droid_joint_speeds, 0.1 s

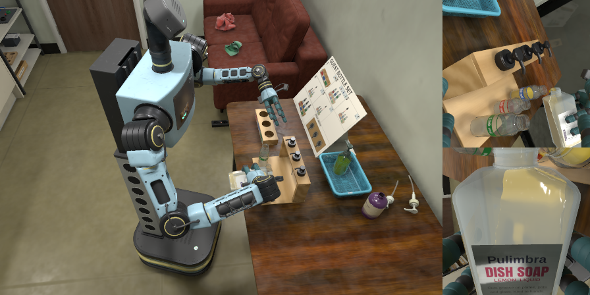R joints 19 27 -30 101 77 -96 103, 370 -58 141, -32 63 -71, 34 -63 -70, 58, tips 18 -37 130, 19 37 131, -19 37 131, -19 -37 131. L joints -19 29 18 118 -92 68 -91, 434 232 206, 51 -75 -42, -21 -58 78, 112, tips 19 66 131, 19 -66 131, -19 -66 131, -19 66 131. Torso joints 711. Base. Camera 426 -781 1132, -15 64 -75, 97 23 0

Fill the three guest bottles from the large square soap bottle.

[-0.07, -0.08, -0.11, 0.17, -0.13, 0.11, 0.15, 0.62, 0.000, 0.000, 0.000, 0.000, 0.000, 0.000, 0.000, 0.000, 0.000, 0.000, 0.000, 0.000, 0.00, 0.00, 0.00, 0.00, 0.00, 0.00, 0.00, 0.00, 0.000, 0.000, 0.000, 0.000, 0.000, 0.000, 0.000, 0.000, 0.000, 0.000, 0.000, 0.000, 0.000, 0.000, 0.000, 0.00]
